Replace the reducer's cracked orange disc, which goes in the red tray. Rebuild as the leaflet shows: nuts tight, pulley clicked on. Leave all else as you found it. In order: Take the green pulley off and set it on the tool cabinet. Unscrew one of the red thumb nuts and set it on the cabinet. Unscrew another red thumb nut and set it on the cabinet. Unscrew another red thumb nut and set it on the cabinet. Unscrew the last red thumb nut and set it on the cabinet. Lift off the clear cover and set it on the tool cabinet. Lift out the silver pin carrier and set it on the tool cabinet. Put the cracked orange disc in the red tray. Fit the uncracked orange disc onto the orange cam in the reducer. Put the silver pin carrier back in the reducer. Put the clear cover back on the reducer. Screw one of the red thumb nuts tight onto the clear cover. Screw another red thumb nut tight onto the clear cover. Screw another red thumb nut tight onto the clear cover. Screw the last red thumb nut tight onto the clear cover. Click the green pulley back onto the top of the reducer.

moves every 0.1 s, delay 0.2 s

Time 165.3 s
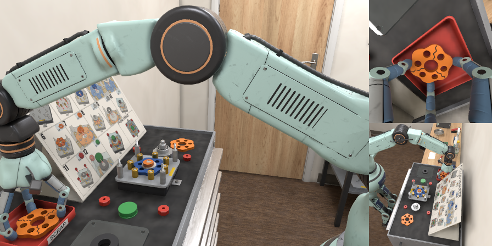C522 R419597372500600500401500483075t500449646i549528646m475514647e500509357

R500501500t500502500i502502499m500501500
Rt500505500
Ri501499500
Rt500502500m501500501
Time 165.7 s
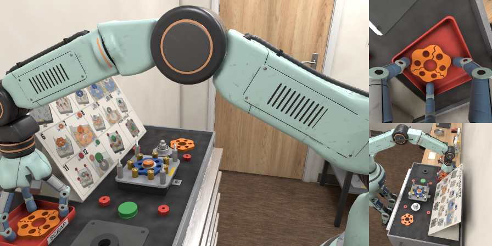C522 R419597372500600500401500483082t500446647i550531647m471516646e500509357

hold
hold
R500493500
R500487500m501499500
R500483500
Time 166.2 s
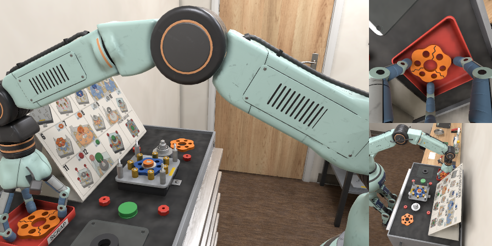C522 R419596372500600500401500483079t500449647i551530647m472516647e501509357

R500483500
R500488500
hold
hold
